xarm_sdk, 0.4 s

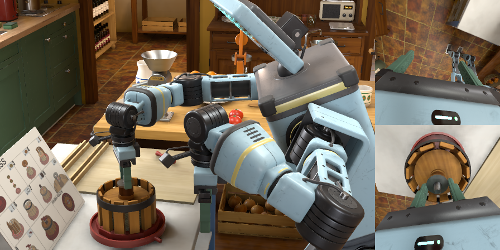R 559 -14 164, -1 0 -100, 35 -94 -1, 50. L 306 411 310, -1 0 -100, 0 -100 0, 110. Base. Camera 274 1507 944, 6 -93 -37, -100 -6 0
right.set_servo_cartesian([559.3, -14.5, 164.1, -179.6, 0.8, 20.5])
right.set_gripper_position(390)
left.set_servo_cartesian([306.3, 410.9, 310.2, 180.0, 0.4, 0.0])
left.set_gripper_position(850)
base.move(0.0, 0.0, 0.0)

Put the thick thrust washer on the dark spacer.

right.set_servo_cartesian([559.3, -14.5, 162.1, -179.6, 0.7, 20.5])
right.set_gripper_position(498)
left.set_servo_cartesian([306.1, 410.8, 310.1, 180.0, 0.4, 0.0])
base.move(0.0, -0.2, 0.0)
